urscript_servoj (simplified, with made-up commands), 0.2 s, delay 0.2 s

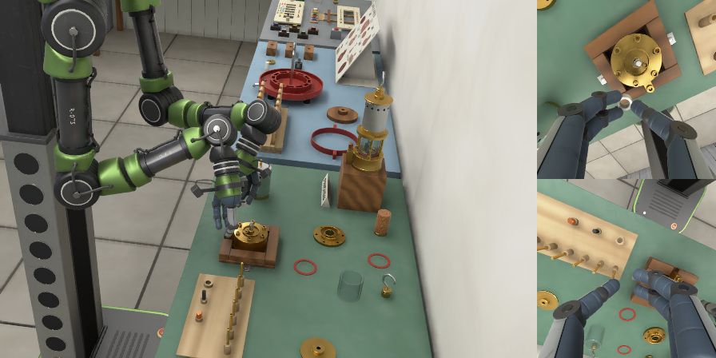R joints -16 -10 127 -40 -104 -115, 395 -199 1020, 0 1 -100, -45 90 1, 17, tips 0 -17 145, 12 17 147, -12 16 146. L joints -26 6 103 42 -109 94, 414 -20 980, 2 -1 -100, -59 -81 -1, 10, tips 0 14 145, 12 -15 146, -12 -11 146. Torso joints 759. Base. Camera 532 -1344 1901, -3 84 -54, 99 9 8
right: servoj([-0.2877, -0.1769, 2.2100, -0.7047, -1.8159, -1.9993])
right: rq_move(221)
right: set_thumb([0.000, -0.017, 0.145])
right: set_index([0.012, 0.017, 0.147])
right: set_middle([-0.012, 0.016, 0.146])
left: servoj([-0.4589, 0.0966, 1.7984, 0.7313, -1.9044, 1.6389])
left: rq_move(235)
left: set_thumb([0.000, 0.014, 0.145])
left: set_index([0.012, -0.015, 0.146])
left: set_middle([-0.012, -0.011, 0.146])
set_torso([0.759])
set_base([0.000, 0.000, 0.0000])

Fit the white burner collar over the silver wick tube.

right: rq_move(222)
right: set_middle([-0.012, 0.017, 0.146])
left: servoj([-0.5208, 0.1288, 1.7777, 0.5981, -1.5395, 2.1645])
left: rq_move(255)
left: set_thumb([0.000, 0.007, 0.143])
left: set_index([0.012, -0.006, 0.143])
left: set_middle([-0.012, -0.008, 0.145])
